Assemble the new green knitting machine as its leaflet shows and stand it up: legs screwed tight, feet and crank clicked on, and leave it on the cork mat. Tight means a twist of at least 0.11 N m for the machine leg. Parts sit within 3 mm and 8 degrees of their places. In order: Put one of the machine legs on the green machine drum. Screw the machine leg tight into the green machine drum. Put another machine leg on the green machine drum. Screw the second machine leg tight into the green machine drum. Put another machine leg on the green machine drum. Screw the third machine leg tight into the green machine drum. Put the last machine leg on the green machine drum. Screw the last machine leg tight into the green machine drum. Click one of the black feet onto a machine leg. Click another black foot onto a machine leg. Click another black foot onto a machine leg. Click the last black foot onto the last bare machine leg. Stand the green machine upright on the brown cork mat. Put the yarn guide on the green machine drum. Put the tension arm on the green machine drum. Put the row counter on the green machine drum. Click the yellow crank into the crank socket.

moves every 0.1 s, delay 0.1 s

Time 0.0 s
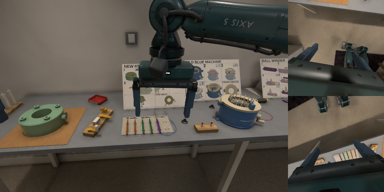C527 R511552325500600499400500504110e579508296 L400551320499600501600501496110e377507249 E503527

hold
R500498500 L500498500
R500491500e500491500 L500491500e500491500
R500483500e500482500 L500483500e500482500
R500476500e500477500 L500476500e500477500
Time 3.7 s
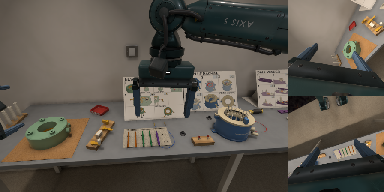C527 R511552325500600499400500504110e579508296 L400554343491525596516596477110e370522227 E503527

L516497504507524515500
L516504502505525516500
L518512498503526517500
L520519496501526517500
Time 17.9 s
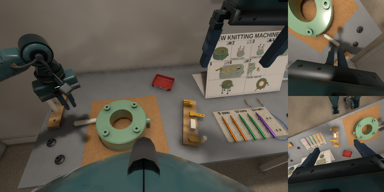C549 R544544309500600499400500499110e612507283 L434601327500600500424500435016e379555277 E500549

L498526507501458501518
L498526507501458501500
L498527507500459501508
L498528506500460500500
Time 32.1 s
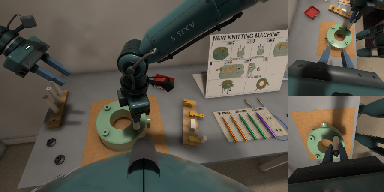C549 R493598313497600499529500404019e552495302 L438573334564577501501500400036e375557269 E500549

hold
hold
R500500500501488500500
R500499500501465500500
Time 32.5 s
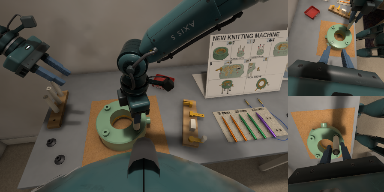C549 R493598313497600499531500405029e552495302 L438573334564577501501500400036e375557269 E500549

R499498500500447500500
R500499500500442499500
R500500499500441499500
R500500499500441500500
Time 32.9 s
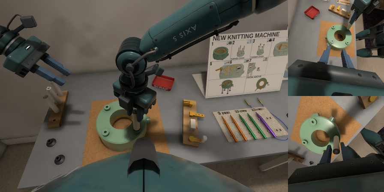C549 R493597313498600497587500451029e556501306 L438573334564577501501500400036e374557269 E500549

R500500500500441500500
R500500500500440500500e504512506
R500500500500441500500
R501500500500441500500
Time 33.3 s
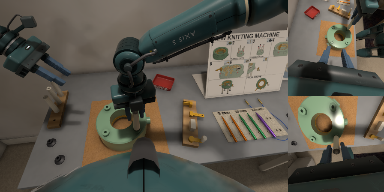C549 R493598313501600496594500535029e559508309 L438573334564577501501500400036e375557269 E500549

R501501500500441500500
R500500500501441500500
R500500500501440499500e501507502
R500500501500441499500
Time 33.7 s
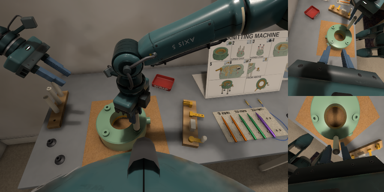C549 R493598313503600499534500594029e560513311 L438574334564577501501500400036e374557269 E500549

R500500501500441499500
R500500501500441500500
R500500500500441500500e504504501
R500500500500442500500
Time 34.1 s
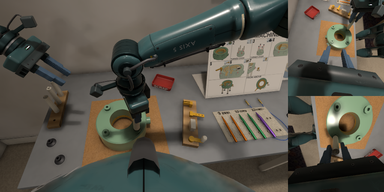C549 R493597313503600502450500587029e562516312 L438573334564577501501500400036e374557269 E500549

R499500500500441499500
R499500500500441499500
R500500501500441499500
R500500501500441500500e506506501
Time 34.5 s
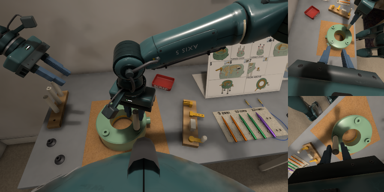C549 R493597313501600504402500519029e563519313 L438573334564577501501500400036e375557269 E500549

R500500500500441500500
R499500499500441500500
R499500499500441499500
R500500500500441499500e503504500
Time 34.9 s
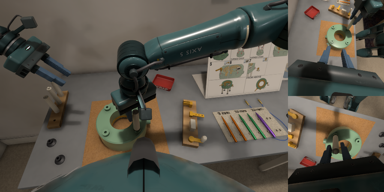C549 R493598313498600503422500438029e566522313 L438574334564577501501500400036e374557269 E500549

R500500500500453500500
R500500500500477500500
R500500500500494500500
hold
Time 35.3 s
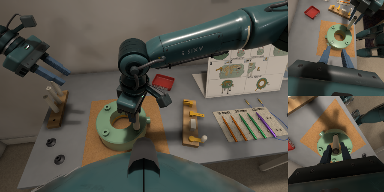C549 R493597313497600501464500407029e567523313 L438573334564577501501500400036e374557269 E500549

hold
R500500500500501500482
hold
hold
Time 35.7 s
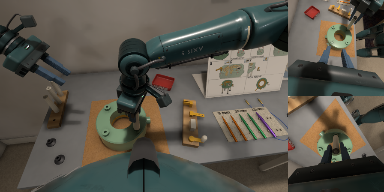C549 R493597313496600501464500407021e567523313 L438573334564577501501500400036e375557269 E500549

hold
R500500500500512500500
R500500500500535500500
R501500500500553500500
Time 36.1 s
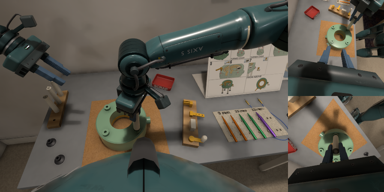C549 R493597313497600502452500412019e567523313 L438573334564577501501500400036e375557269 E500549

R501500500500558500500
R500500500500558500500e494491499
R500500500500559500500
R500500499500559501500
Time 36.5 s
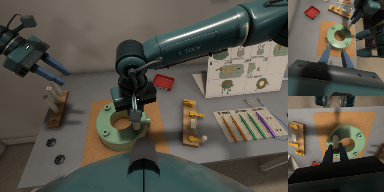C549 R493597313500600503402500478019e565521313 L438573334564577501501500400036e374557269 E500549

R500500500500558501500
R500500500500559501500e495493499
R500500499500559501500
R500500499500559501500
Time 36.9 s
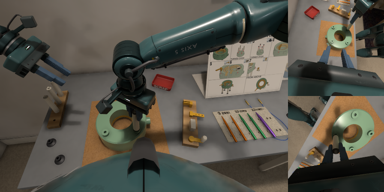C549 R493598313503600503419501559019e563519313 L438573334564577501501500400036e374557269 E500549

R500500500500560501500e496492498
R499500500500560501500
R499500500501559501500
R499500500501559501500
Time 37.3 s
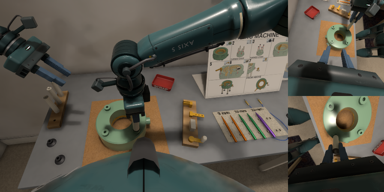C549 R493598313504600499493501600019e561516312 L438574334564577501501500400036e375557269 E500549

R499500500501559501500e498491497
R499500500501559501500
R499500501501559501500
R499500501501559501500e497487495
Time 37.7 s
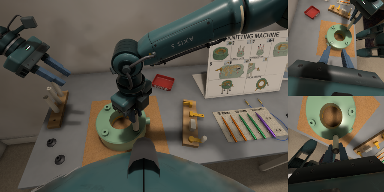C549 R493598312503600497571501570019e560512311 L438573334564577501501500400036e375557269 E500549

R499500501501559500500
R500500500501559500500
R500501501501559500500
R500501501501560500500
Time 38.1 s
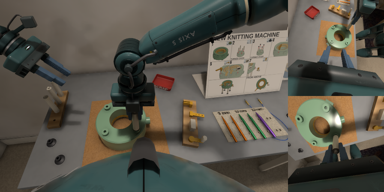C549 R493598312500600496600500492019e559507309 L438573334564577501501500400036e375557269 E500549

R500501501501559500500e491481491
R500501501500559500500
R500501501500559500500
R501501500501545500500
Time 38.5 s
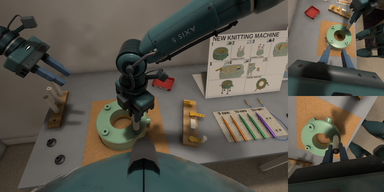C549 R492598313497600497558500419019e555500306 L438573334564577501501500400036e375557269 E500549

R501501500501523500500
R501500500500507500500
hold
hold
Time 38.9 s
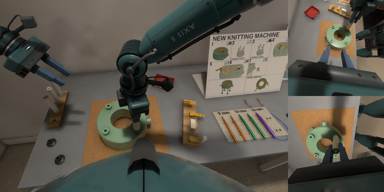C549 R492598313496600499530500405019e553497303 L438573334564577501501500400036e375557269 E500549

R500500500500500500510
hold
hold
hold
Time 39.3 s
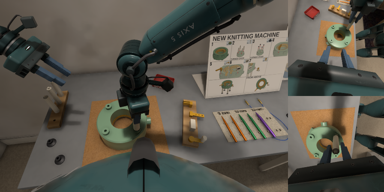C549 R493598313497600499530500405029e553497303 L438573334564577501501500400036e375557269 E500549

R500501500501487500500
R500501500501464500500
R500501499500447500500
R500501500500441500500
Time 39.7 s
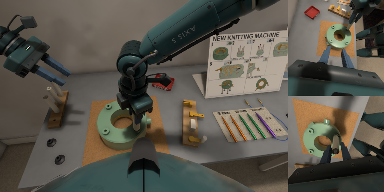C549 R493598313497600498560500420029e554499305 L438573334564577501501500400036e375557269 E500549

R501501500500441499500
R501500500500440499500
R500500500500441500500
R500500500500441500500
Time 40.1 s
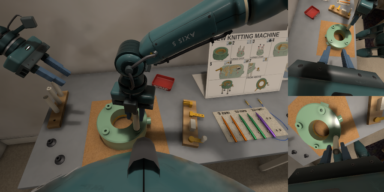C549 R493599312500600496600500494029e558507309 L438573334564577501501500400036e375557269 E500549

R501500500500441500500e502509503
R501500500500441500500
R500500500501440500500
R500500501501441500500
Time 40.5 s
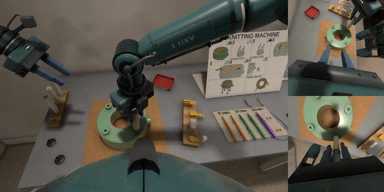C549 R493598313502600497569500572029e560511311 L438573334564577501501500400036e375557269 E500549

R501500501500441499500
R500500500500442499500
R500500500500441500500e502506502
R500500501500440500500
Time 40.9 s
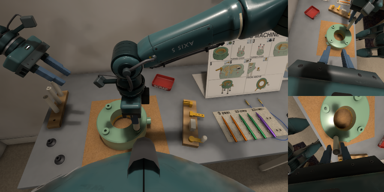C549 R493598313504600501490500599029e561516312 L438573334564577501501500400036e375557269 E500549

R500500501500441500500
R500500500500440499500
R499500500500441499500e503505501
R499500500500441500500
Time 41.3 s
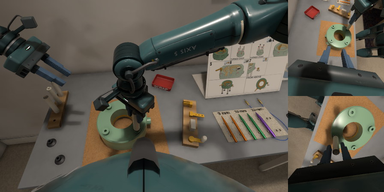C549 R493599313502600503417500556029e563519313 L438574334564577501501500400036e374557269 E500549

R499500501500441500500
R500500500500441499500
R500500500500441499500e504503500
R500500500500440500500
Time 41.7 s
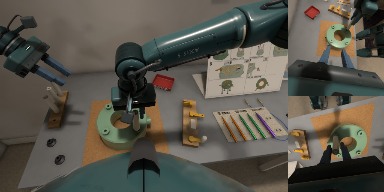C549 R493599313499600503404500473029e565522313 L438573334564577501501500400036e374557269 E500549

R500500500500441500500
R499500499500441500500
R499500499500454500500
R500500500500476499500
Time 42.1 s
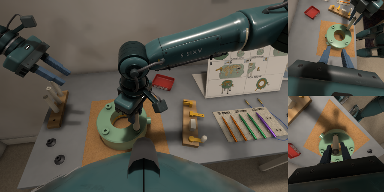C549 R492598313496600501456500410029e567524313 L438573334564577501501500400036e374557269 E500549

hold
hold
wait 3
R500501500
hold
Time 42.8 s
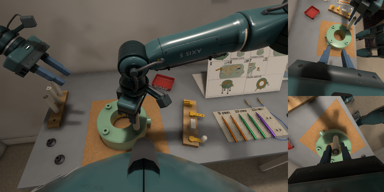C549 R493598313497600501467500406029e567525314 L438573334564577501501500400036e375557269 E500549

R500501500
hold
hold
R500500500500500500482
hold
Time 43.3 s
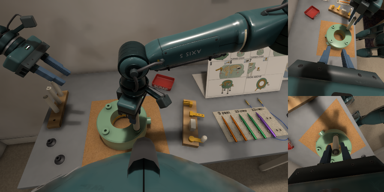C549 R493599313497600501467500406029e567525314 L438573334564577501501500400036e375557269 E500549

hold
hold
R500500500500513501500
R500500500500536501500e498493499
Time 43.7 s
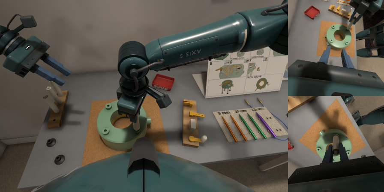C549 R493599313497600501465500406019e567525314 L438573334564577501501500400036e375557269 E500549

R500500500500552500500
R500500500500559500500
R500500500500560501500
R500500500500560501500
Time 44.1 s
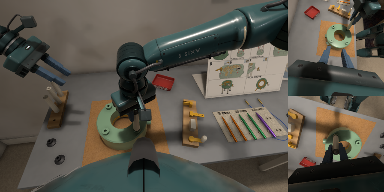C549 R493599313499600503410500456019e565522313 L438573334564577501501500400036e375557269 E500549

R500500500500558501500e495493499
R500500500500560501500
R500500500500560501500
R500500500501559501500e496494499
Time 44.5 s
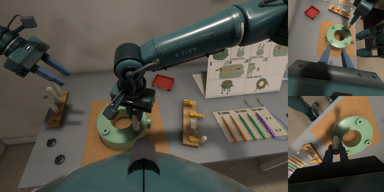C549 R493599313502600503408501539019e563520313 L438573334564577501501500400036e375557269 E500549

R500500500501559501500
R500500500500560501500e496492498
R500500500500560501500
R499500500501560500500
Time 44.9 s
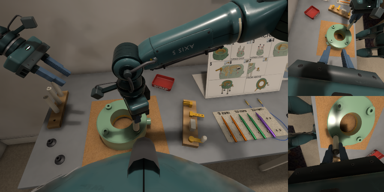C549 R493599313504600500470501595019e561518313 L438573334564577501501500400036e374557269 E500549

R499500500501559500500
R500500500501559501500e498491497
R500500500501559501500
R500500500501559500500
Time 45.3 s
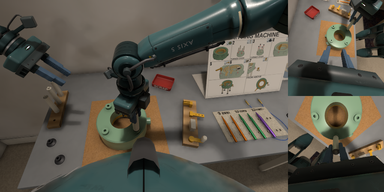C549 R493599312503600498553501585019e560514312 L438573334564577501501500400036e375557269 E500549

R500500501501559500500
R500500501501560500500e497488496
R499500501501559500500
R499501500500558500500e494484494
